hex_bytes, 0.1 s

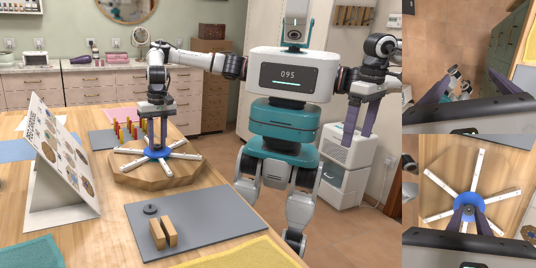R -137 480 1031, 0 100 0, -90 0 -44, 35. L 468 335 833, 0 100 -1, -76 0 -65, 115. Base. Camera 1442, 2 38 92, 100 -5 0

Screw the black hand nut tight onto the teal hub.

800800800800800800A708008008008008008001A3800800800
